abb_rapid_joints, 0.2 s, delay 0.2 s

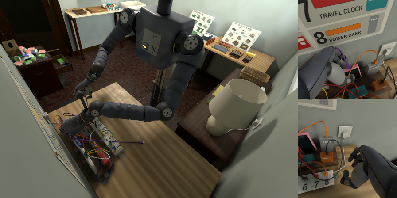R joints 15 37 -43 117 2 -76 93, 496 -170 157, 21 31 -93, 83 -56 0, 15, tips 17 26 106, 17 68 108, 6 43 74, -10 40 66, -21 39 59. L joints 46 17 -55 77 31 -49 59, 651 -8 192, 4 -48 -87, -100 -2 -4, 26, tips 15 -19 124, 15 -75 125, 6 -44 74, -10 -40 66, -21 -39 59. Torso joints 886. Base. Camera 708 497 856, -56 -42 -72, -69 71 12
T_ROB_R: MoveAbsJ [14.6,37.1,-42.7,117.1,1.6,-76.1,92.9], vmax, fine, tool0;
T_ROB_R: g_MoveTo 14.8;
T_ROB_R: Set_thumb [17.1,25.9,106.3];
T_ROB_R: Set_index [17.1,67.9,107.8];
T_ROB_R: Set_middle [6.3,43.5,74.0];
T_ROB_R: Set_ring [-10.0,40.1,66.0];
T_ROB_R: Set_little [-21.1,39.4,59.3];
T_ROB_L: MoveAbsJ [45.7,16.7,-55.0,76.7,31.3,-49.1,59.3], vmax, fine, tool0;
T_ROB_L: g_MoveTo 25.7;
T_ROB_L: Set_thumb [15.0,-18.7,124.2];
T_ROB_L: Set_index [14.8,-75.1,125.2];
T_ROB_L: Set_middle [6.2,-43.7,73.8];
T_ROB_L: Set_ring [-9.9,-39.7,66.4];
T_ROB_L: Set_little [-21.3,-39.2,59.2];
Set_torso [885.7];
Set_base [0.0,0.0,0.0];

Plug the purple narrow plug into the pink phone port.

T_ROB_R: MoveAbsJ [14.5,37.1,-42.8,116.8,1.6,-75.8,92.9], vmax, fine, tool0;
T_ROB_R: g_MoveTo 14.5;
T_ROB_R: Set_thumb [17.1,26.0,106.2];
T_ROB_R: Set_index [17.3,68.0,108.1];
T_ROB_R: Set_middle [6.3,43.6,74.2];
T_ROB_R: Set_ring [-10.1,40.1,66.1];
T_ROB_R: Set_little [-20.8,39.4,59.3];
T_ROB_L: MoveAbsJ [45.2,23.6,-53.4,88.7,33.7,-55.3,61.3], vmax, fine, tool0;
T_ROB_L: g_MoveTo 24.9;
T_ROB_L: Set_thumb [15.1,-18.8,124.3];
T_ROB_L: Set_index [14.9,-74.1,125.2];
T_ROB_L: Set_middle [6.1,-43.8,74.1];
T_ROB_L: Set_little [-20.9,-39.0,59.4];
Set_torso [886.9];
Set_base [0.2,0.0,0.0];
